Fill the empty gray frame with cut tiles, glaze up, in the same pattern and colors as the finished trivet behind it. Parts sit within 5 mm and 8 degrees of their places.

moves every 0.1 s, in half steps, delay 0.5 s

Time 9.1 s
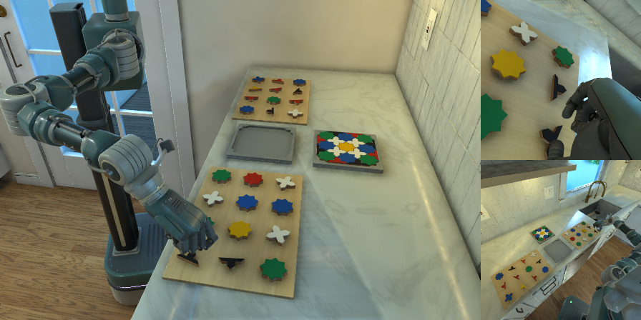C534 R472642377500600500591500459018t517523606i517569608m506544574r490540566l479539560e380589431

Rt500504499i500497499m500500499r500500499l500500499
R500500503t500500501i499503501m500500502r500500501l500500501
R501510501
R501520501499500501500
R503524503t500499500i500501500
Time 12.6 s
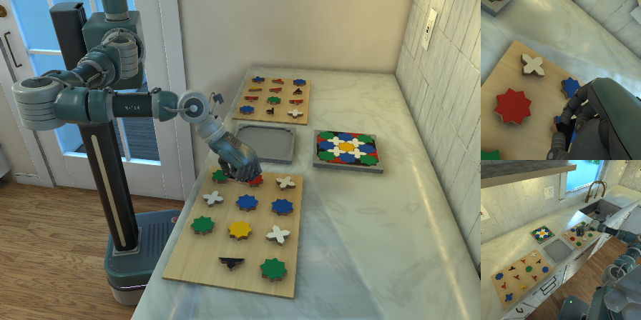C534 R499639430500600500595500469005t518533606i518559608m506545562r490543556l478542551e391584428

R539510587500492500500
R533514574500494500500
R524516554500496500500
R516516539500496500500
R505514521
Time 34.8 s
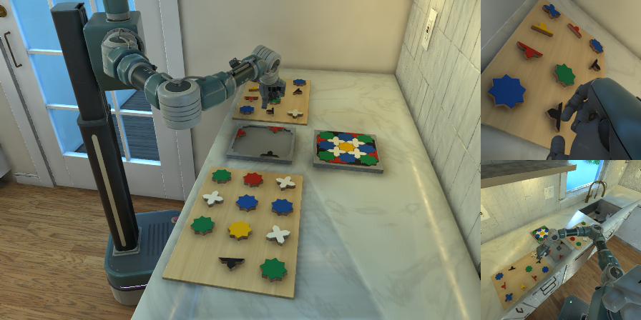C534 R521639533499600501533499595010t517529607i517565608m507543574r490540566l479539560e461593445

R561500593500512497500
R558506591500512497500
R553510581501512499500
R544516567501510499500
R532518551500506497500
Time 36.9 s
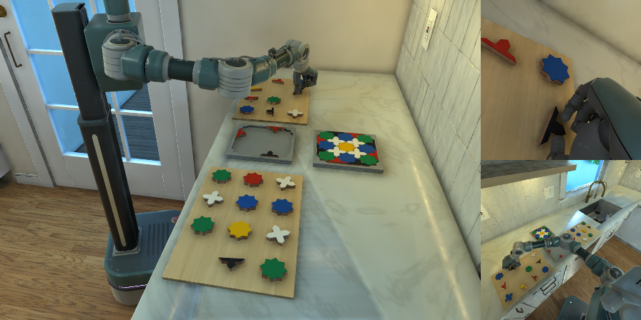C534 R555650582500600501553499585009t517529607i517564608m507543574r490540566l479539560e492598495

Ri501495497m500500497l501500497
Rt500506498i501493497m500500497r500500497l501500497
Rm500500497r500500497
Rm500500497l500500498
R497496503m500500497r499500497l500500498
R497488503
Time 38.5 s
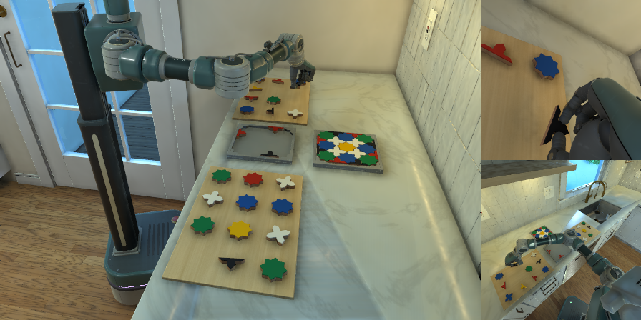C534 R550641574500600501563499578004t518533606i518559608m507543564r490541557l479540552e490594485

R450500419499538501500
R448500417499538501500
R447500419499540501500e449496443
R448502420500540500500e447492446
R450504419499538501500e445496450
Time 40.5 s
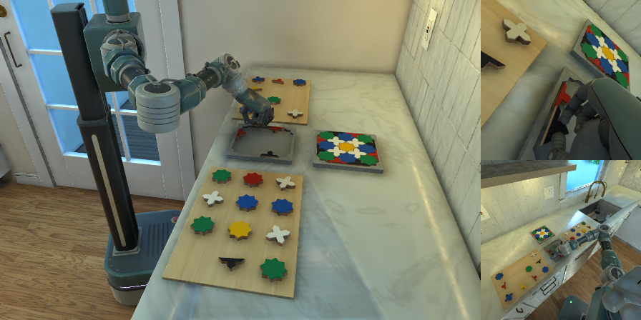C534 R511647509500600501599500484004t518533606i518559608m507544563r490542556l478541551e450592437

R499514501
R497512500
R497510500t500504498i501495497r500501500
R499506501t500501499i500498499
Rt500499500i500501500r500499500
Rt500498500r500499500
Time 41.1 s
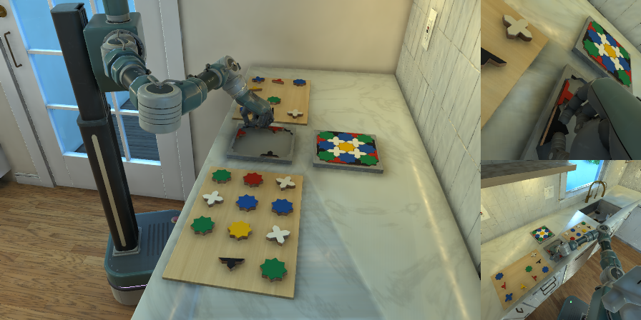C534 R511649509499600501598501482004t518533606i518559608m507544563r490542556l478541551e451592438

Rt500497501i500502500
Rt500497501i500503500
Rt500497500
Rt500500499i499503500m500499504r500500503l500500502
Rm500500506r500499504l500499503
Rt500501500i500501500m500500506l501498506
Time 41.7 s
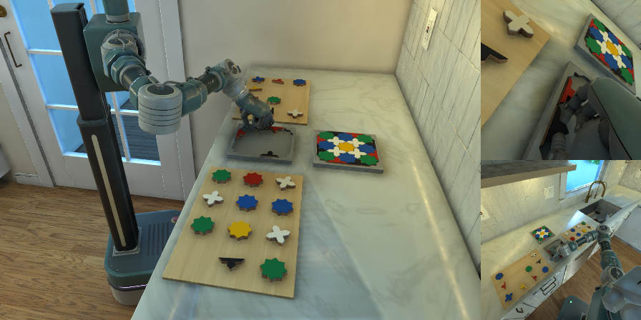C534 R511651509499600501598501482006t518532606i518561608m507544563r490542556l478541551e451593438

Ri500500499m499500506r500499506l500499504
Rm499500505l500500503
Rm500500504r499500504l500500503
Rm500500502l500500502
R496488502r500500502
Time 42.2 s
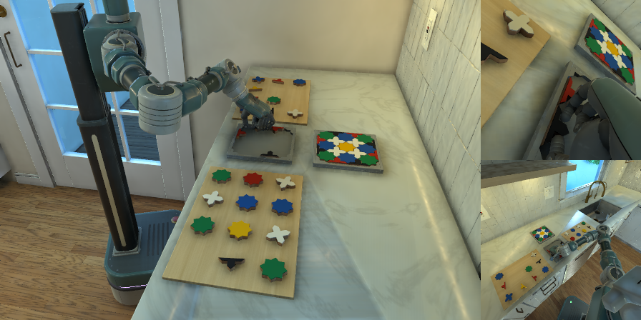C534 R511651509499600501598501482010t518529606i517565608m507544566r491541559l478541552e451593438

R497476506t500499500m500500501r500500501l501500501
R502462521499502499500
R507454539499504499500
R513458560500504500500e560484541
R516468574500506500500e571486556
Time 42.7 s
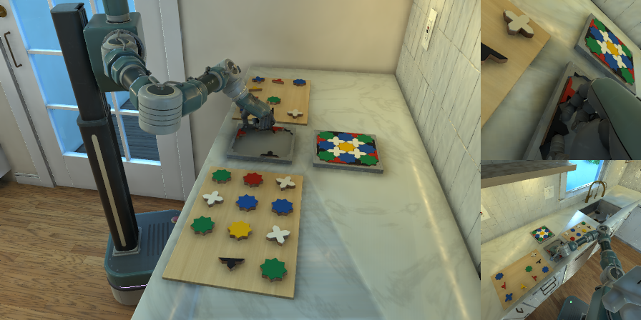C534 R511651509499600501598501482010t518530606i518565608m506544573r490540565l478540558e451593438

R520480588500508500500e581490571
R520488600500508500500e585496585
R523492605500508500500e581498595
R522496607500508500500e573500601
R523500605500510500500e563498603
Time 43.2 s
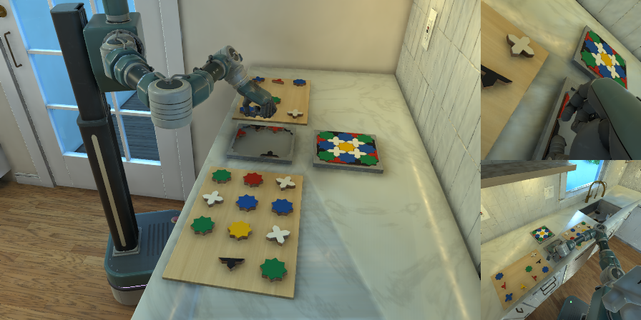C534 R513642516500600501598500480010t518529606i518565608m506543574r490540566l479540559e459590443

R523498605500510500500e553498602
R523498605500508497500e545502608
R522498607500508497500e536504609
R522500607501508499500e528500612
R523500605500508500500
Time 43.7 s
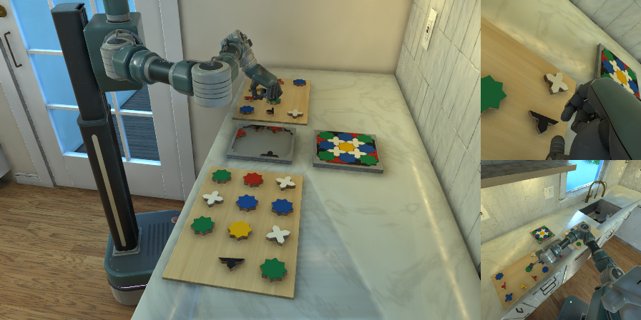C534 R519639542499600500596501473010t518529606i518565608m506543574r490540566l479540559e481589466

R523500605500508500500
R522500604501508499500
R522504604501510499500
R523506602501510499500e488502614
R518512593501508499500e482504606
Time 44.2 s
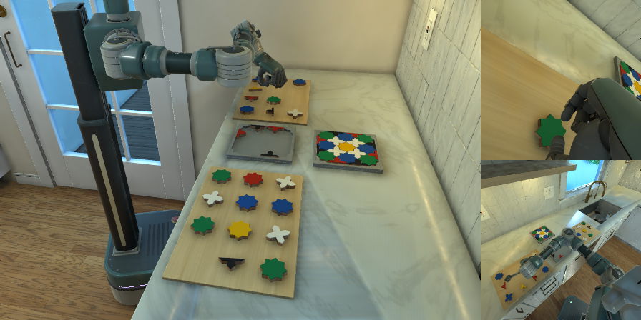C534 R526639570499600500594501465010t518529606i518565608m506543574r490540566l479540559e492589495

R516514577e480504590
R511518556500504497500
R509516541
R502516521500502500500
R500512506
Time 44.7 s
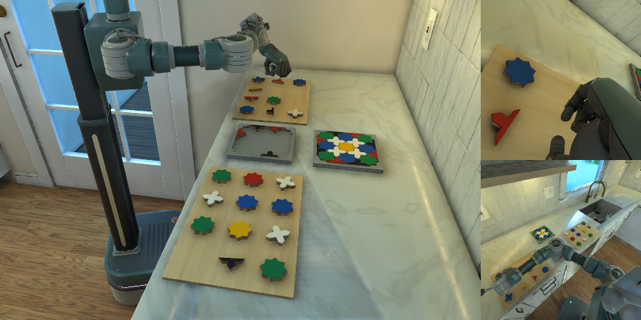C534 R533640597499600500590501457010t518529606i518565608m506543574r490540566l479540559e493590525

R499506499
R499502499
hold
hold
hold
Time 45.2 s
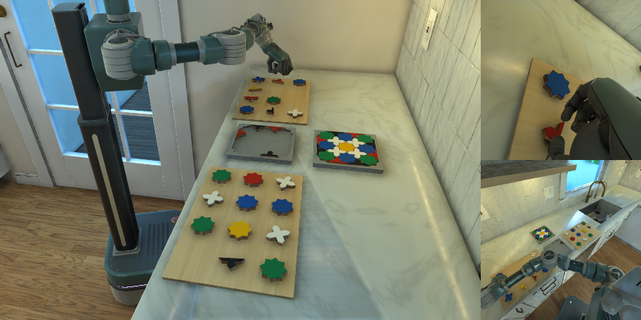C534 R536644611499600500589501454010t518529606i518565608m506543574r490540566l479540559e488592542

hold
R497500497
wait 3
R499510499501500499500
R500522497
R500526497
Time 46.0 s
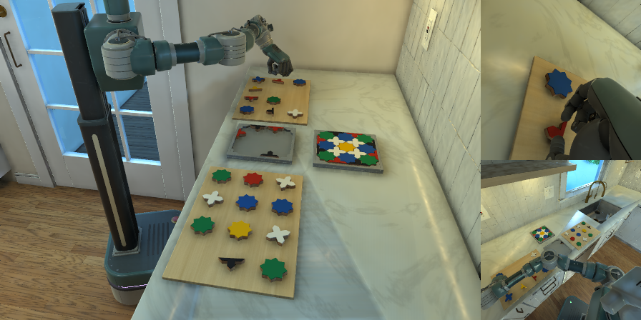C534 R536646611499600500589501454010t518529606i518565608m506543574r490540566l479540559e488592542

R500522500t500503500i500497500
R499514501t500505500i501495500
R497508500
R497502500t500503500i501495500
R497502500t500498500i500499500
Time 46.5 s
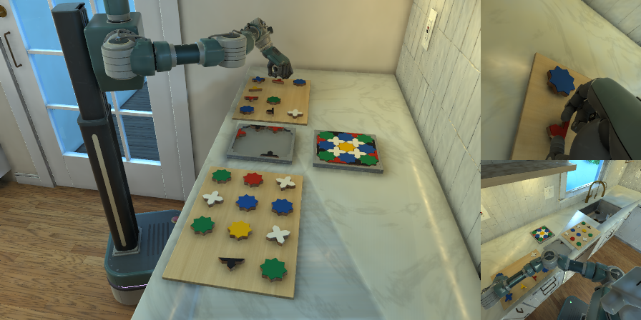C534 R536649610500600501589501454010t518529606i518565608m506543574r490540566l479540559e488594541

Rt500500499i500498499m500500499r500500499l500500499
Rt500503497i500496497m500500497r500500497l500500497
Rt501505497i501495497
Rt501506498i501494498m500500497r500500497
R497496500m500500497r500500497l501501498
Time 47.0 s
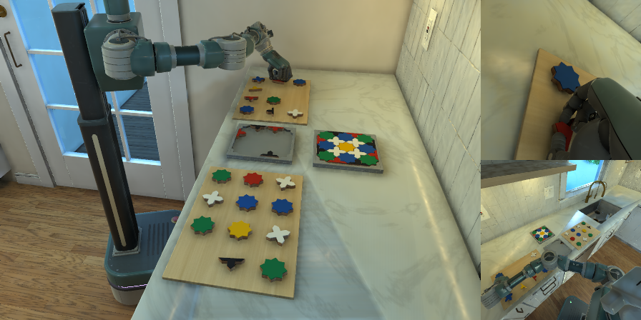C534 R537651610500600501589500454004t518533607i518560608m506544574r490540566l479540559e488596541

R497490500t500505498m500500497l501501498
R497480497m500500497r500500497l500501498
R493460480
R488446459500498500500m500500497r500501497l500500498
R486450438500496500500e524470430
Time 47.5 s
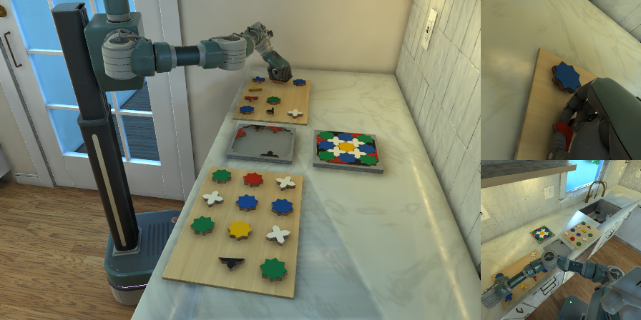C534 R536652610500600501589500454004t518533606i518560607m506544571r490540563l479540556e488596541

R482462424500496500500m500500497r500501498l500501498
R479476410500494500500
R474488401499494501500i501494497m500501498r500501498l500501498
R474496395499494501500e505496388
R474498395499494501500e498496390
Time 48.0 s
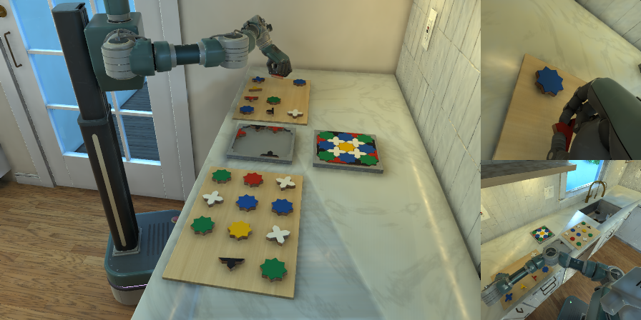C534 R535643605500600501589500455004t518533606i518560608m506544566r490541559l478541553e490592536

R474498395500492500500e489500387
R473500397499492499500
R473502397497494500500
R474500398499494501500
R474500398499494501500
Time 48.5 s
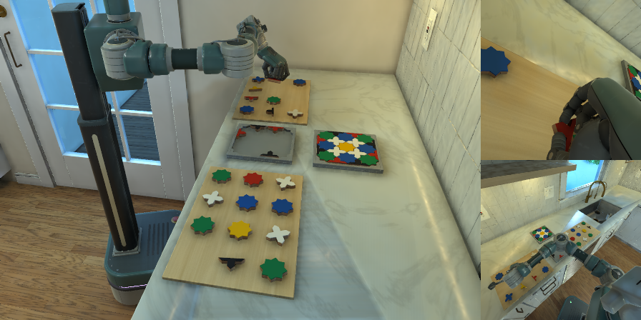C534 R529639580500600501592500460004t518533606i518560608m506545563r490542556l478542551e494589510

R474498398499494501500
R474498398499494501500
R474500398500494500500
R473500397500492500500
R473500397499492501500
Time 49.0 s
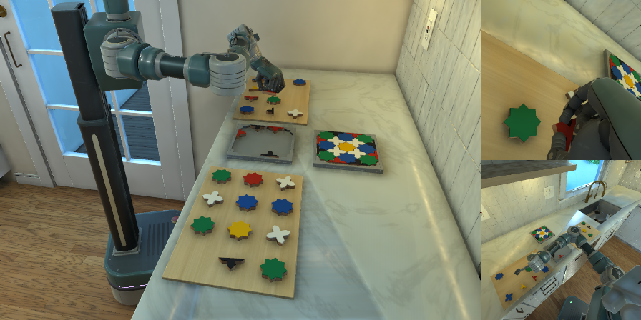C534 R523639552500600501594500466004t518533606i518560608m506545563r490542556l478542551e488590480

R474500398499494501500
R474500398499494501500
R474500398500494500500
R474502398500494500500
R474504398499494499500
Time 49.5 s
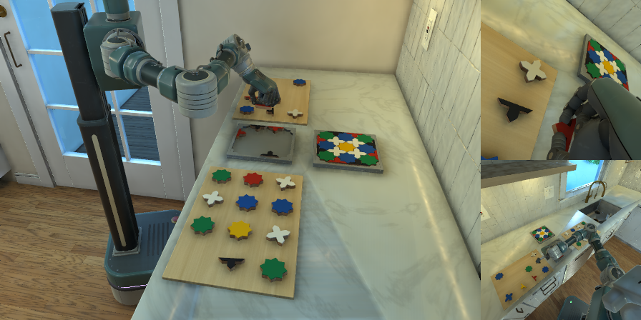C534 R516639524500600501596500472004t518533606i518560608m506545563r490542556l478542551e470591453

R474508401499494499500e379500460
R476516413500494500500e393502472
R480522427500494500500e413504483
R486524444
R490524461500498500500
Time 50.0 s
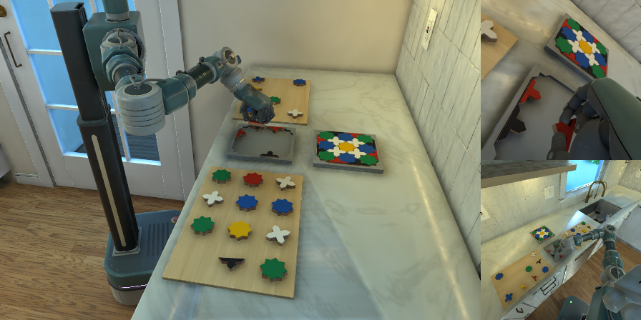C534 R510639496500600501597500477004t518533606i518560608m506545563r490542556l478542551e442590433

R493520480
R497512494
R499506501
hold
hold
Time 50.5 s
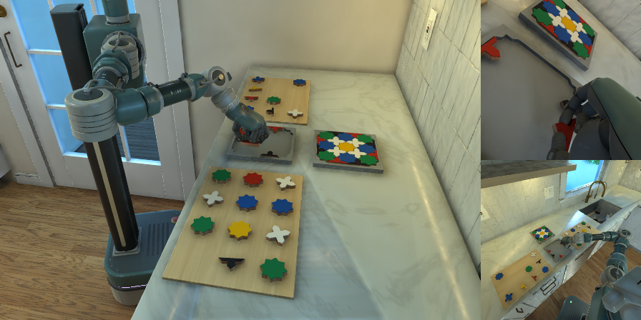C534 R505644476500600500598500482004t518533606i518560608m506545563r490542556l478542551e417590427

hold
hold
hold
R499498504
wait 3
R499504501500496500500e497484500
R497508500499494501500
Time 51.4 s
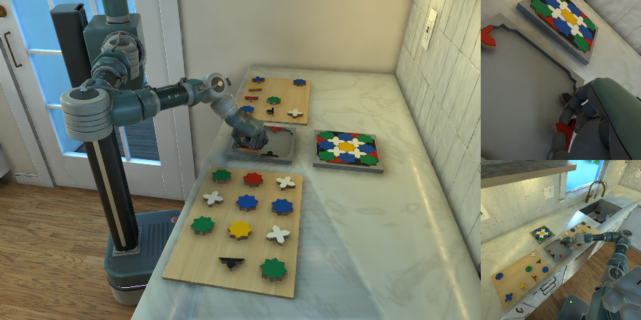C534 R504647474500600501598500482004t518533606i518560608m506545563r490542556l478542551e414590427

R497512500
R499516501500498500500
R499512501
R499508501t500503498i501495497r500501500
R499504501t500501499i500498499
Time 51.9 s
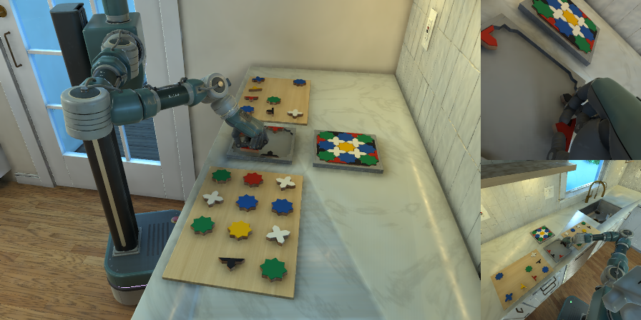C534 R505647474500600500599500484004t518533606i518560608m506545563r490542556l478542551e415589427

R499502501t500499500i500501500r500499500
Rt500498500r500499500
Rt500497501i500502500
Rt500497501i500503500
Rt500498500
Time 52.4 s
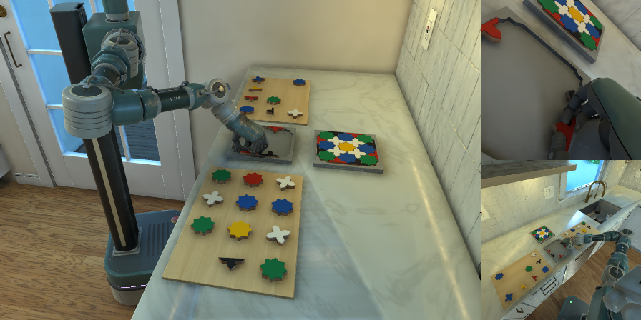C534 R504651474500600500599500485004t518533606i518560608m506545563r490542556l478542551e415588427

Rt500500499m500499504r500499502l500499503
Rm500500506r500499506
Rm500500506r500499505l501498506
Rm500500506l500499503
Rm500499505r499501504
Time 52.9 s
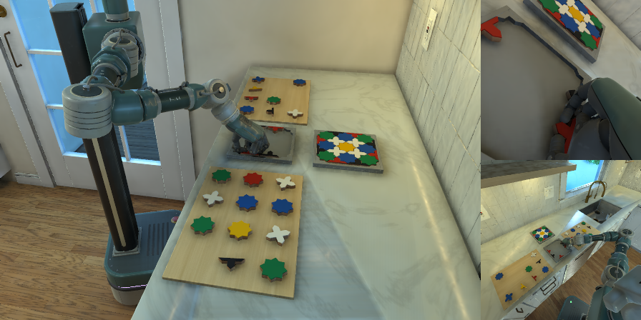C534 R505651474500600500599500485009t518529607i518563608m506545563r490542556l478542550e415588427

Rl500500502
R497498503m500500502
R497488503r500500502
R496476499t500499501i500501500l500500502
R495460482r500499501
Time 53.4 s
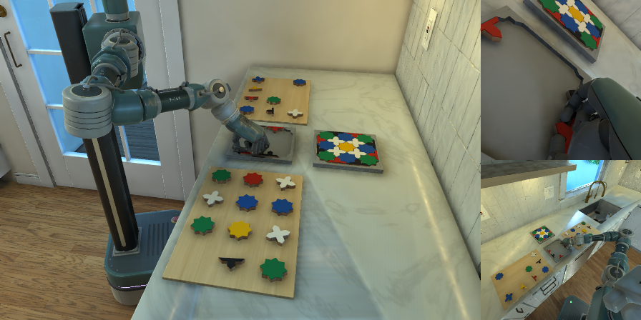C534 R504651474500600500599500485009t518530606i518564608m506544571r491540561l478540556e415588427

R494450462t500499500
R492454441l501499501
R490466428500498500500
R489480414e439498501
R487488402500498500500e442502504
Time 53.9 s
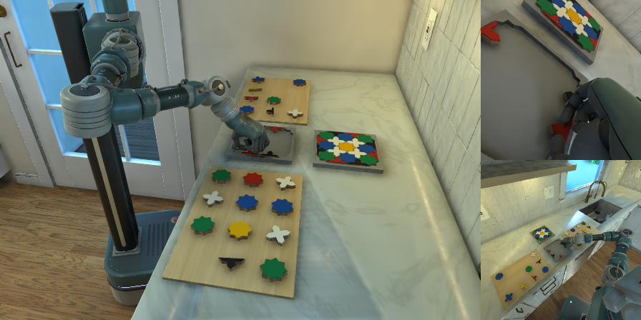C534 R504648474500600500599500486010t518529606i518564608m506544574r490541566l478540558e414588427

R487494396499498501500
R487498396
R487500396499496499500
R487498396
R487498396500498500500e487510502
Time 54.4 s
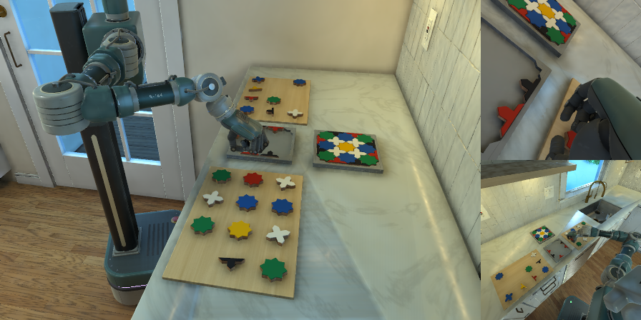C534 R502639455500600500599500486010t518529606i518565608m506544574r490540566l479539560e402586427

R488500397499498501500
R490500396
R490500396499498499500
R488500397499496499500
R488500397
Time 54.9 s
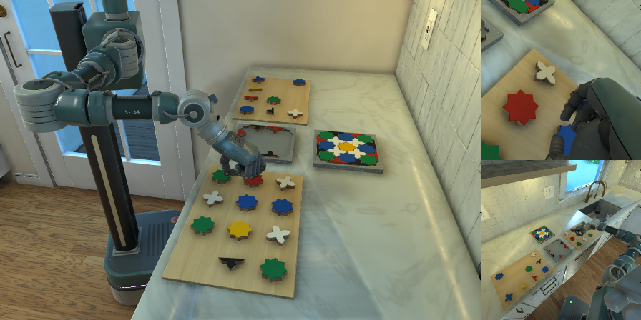C534 R499638426500600500599500488010t518529606i518565608m506544574r490540566l479539560e392585428

R490502396
R490506399500498500500
R490512410
R492516425
R493518445497498500500
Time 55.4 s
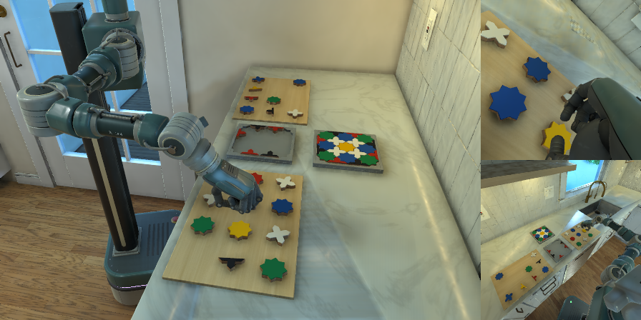C534 R495638398500600499600500491010t518529606i518565608m506544574r490540566l479539560e393587428

R494516462
R496514480
R497512494
R497506503500500500500
hold
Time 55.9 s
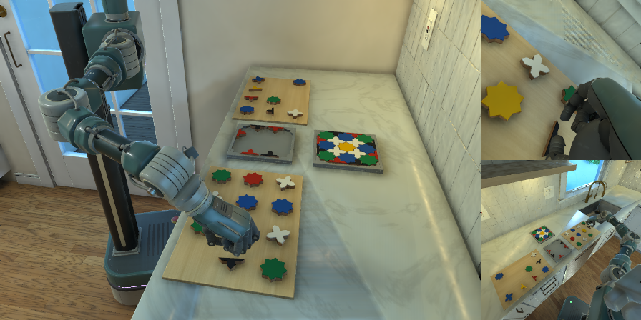C534 R493642374500600500600500492010t518529606i518565608m506544574r490540566l479539560e404590427

hold
hold
hold
hold
R500498506
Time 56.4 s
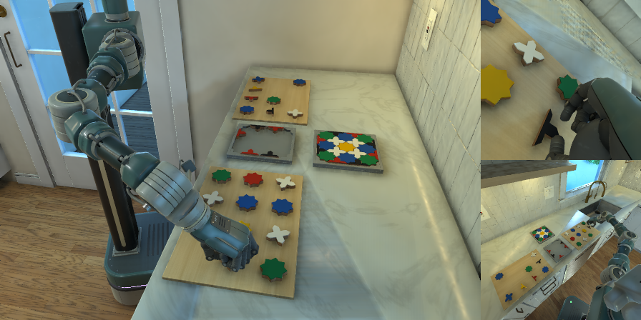C534 R492645370500600499600500492010t518529606i518565608m506544574r490540566l479539560e408590426

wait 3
R497508503
R499518501
R499522501
R499520504t500503500i500497500
R499512504t499505500i500495500
R499506504i500495500
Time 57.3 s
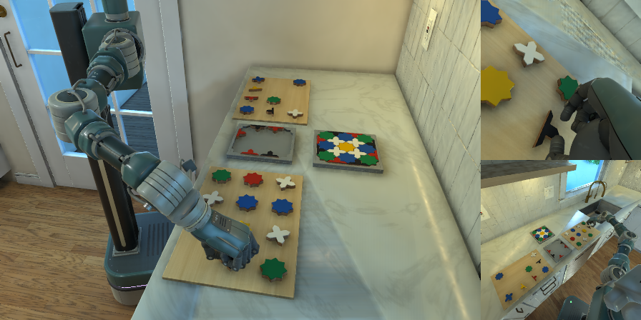C534 R492645370500600499600500492010t518529606i518565608m506544574r490540566l479539560e408590426

Rt500503500i501495500
R497500503t500498500i500499499
Rt501500499i501497498m500500499r500500499l500500499
Rt501503498i501495497m500500497r500500497l501500497
Rt501505498
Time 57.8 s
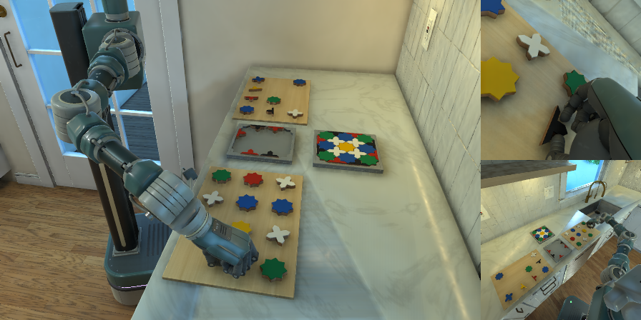C534 R492650370500600499600500492007t518531606i518562608m506544574r490540566l479539560e409591426

Rt500506498i500494498m500500497r500500497l501501497
Ri501494498m500500497r500500497l501500497
R499490504m500500497
R497480506i501493497m500500497r500500497l500500498
R498462523500494500500
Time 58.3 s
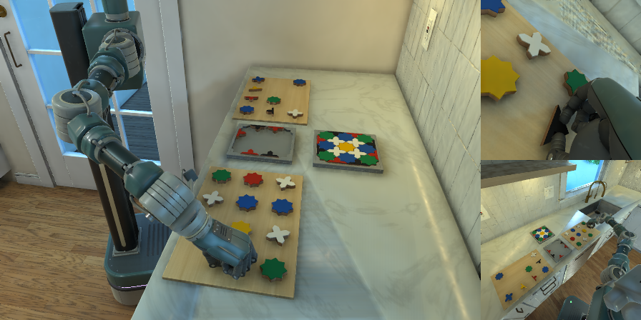C534 R492650369500600499600500492004t518532606i519559607m507544572r490540564l479539558e410591426

R499450545500486500500m500500497r500501497l500500498e480504501
R500454565500478500500
R499464578500474500500m500500497r500501498l500501498
R500478592500468500500
R502488605500464500500
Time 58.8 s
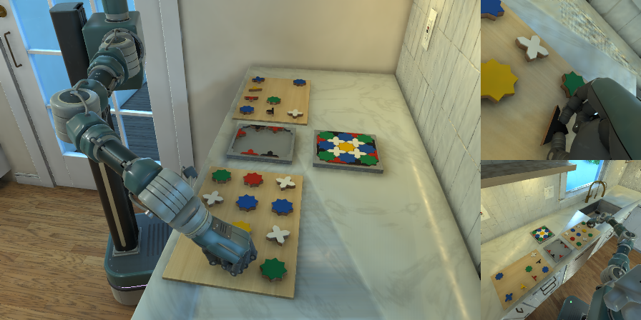C534 R492648370500600499600500493004t518533606i518559608m507544568r490540560l479539554e409590426

R502494610501462501500m500501499r500501499l500501499
R501496612503460500500
R504498612503460500500
R502500610500462500500r499501499l500501500
R502500610500462500500e506508500
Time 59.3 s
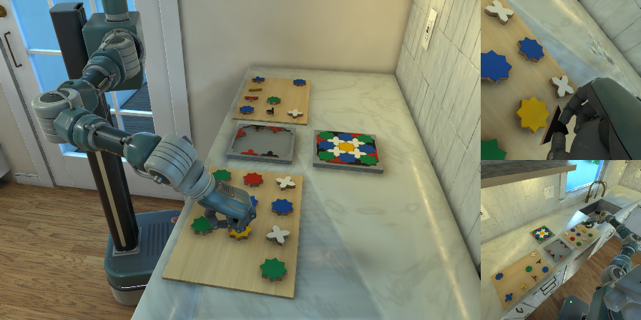C534 R493639389500600498599500516004t518533606i518559608m507544564r490541557l478540552e400591427

R501498612503460500500
R504498612503460500500
R502500610501462501500
R502500610500462500500
R502498610500462500500
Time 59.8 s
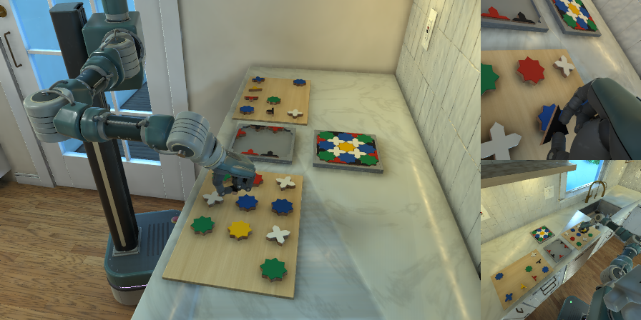C534 R494639418500600499587500549004t518533606i518559608m507545563r490542556l478542551e396591427

R502500610500462500500
R502500610503462500500
R504504609503460500500
R503508606500462500500
R500514595500466500500
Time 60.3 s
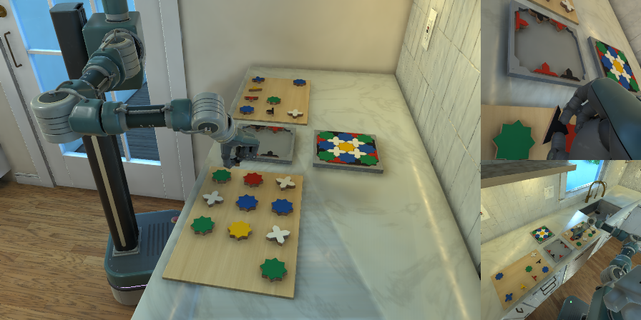C534 R496639447501600499564500577004t518533606i518559608m507545563r489542556l478542551e400591427

R499518581500472500500
R499522561500480500500
R498524544501486499500
R498520523501492499500
R498512509
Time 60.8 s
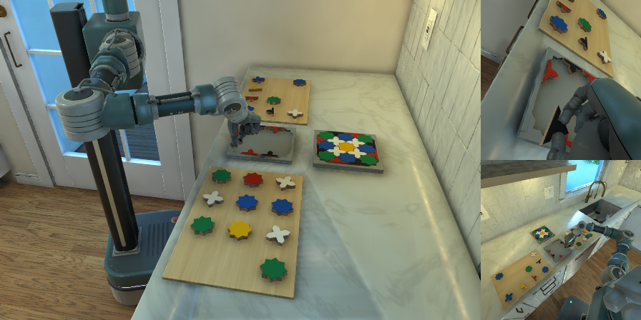C534 R497640475500600500534500594004t518533606i518559608m507545563r489542556l478542551e413590426

R499504501
hold
R499500501
hold
hold
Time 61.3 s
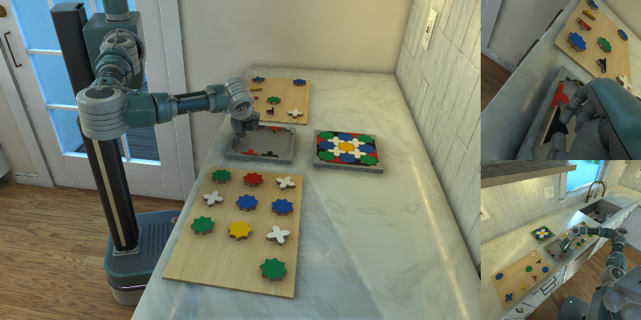C534 R497646487501600500520500598004t518533606i518559608m507545563r489542556l478542551e422590427

hold
R497498500
hold
R497498500
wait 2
R496502502500498500500
R494504503500496500500
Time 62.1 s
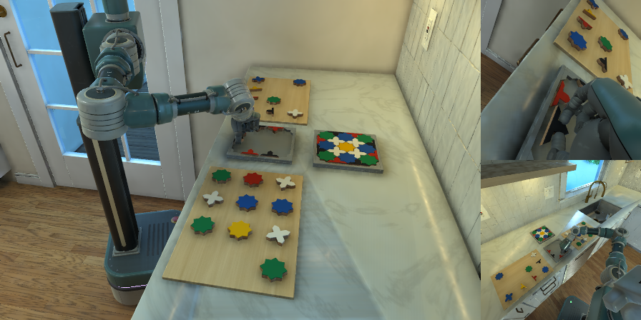C534 R498647487501600500520500598004t518533606i518559608m507545563r489542556l478542551e422590428

R494506503
R496508502
R497512500
R499512501
R497510503500498500500
R497506503t500504498i501495497
R499504501500500500500t500501499i500498499
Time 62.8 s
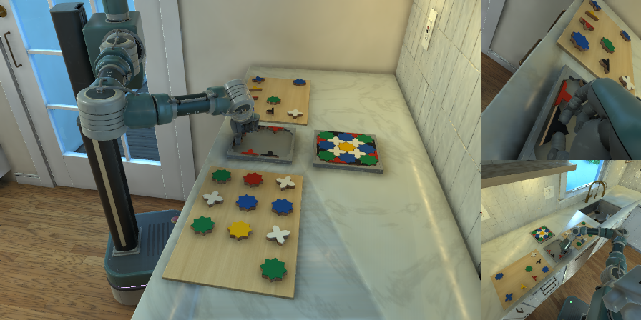C534 R497647487501600500519500598004t518533606i518559608m507545563r489542556l478542551e422590428

Rt500499500i500501500
Rt500498500i500501500
Rt500497500i500502500
Rt500497501i500503500
Rt500497500
